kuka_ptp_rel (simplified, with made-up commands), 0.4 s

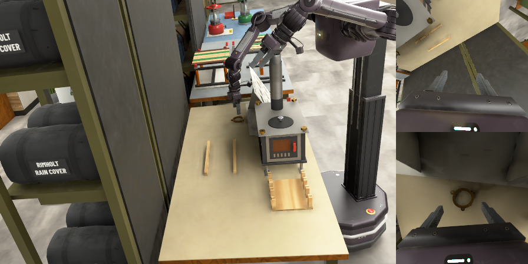R joints 79 38 -123 67 -50 6 -54, 518 -319 74, -1 0 -100, 5 100 0, 92. L joints 143 72 -118 104 -66 11 -103, 573 328 566, 63 -23 -74, 64 69 33, 70. Torso joints 840. Base. Camera 980 1650 1061, -9 -87 -48, -97 18 -14

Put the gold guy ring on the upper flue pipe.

R: PTP_REL {A1 -5.03, A2 -2.89, A3 1.20, A4 -6.31, A5 2.38, A6 0.53, A7 3.63}
L: PTP_REL {A1 0.05, A2 0.04, A3 0.02, A4 0.09, A5 -0.05, A6 -0.02, A7 0.04}
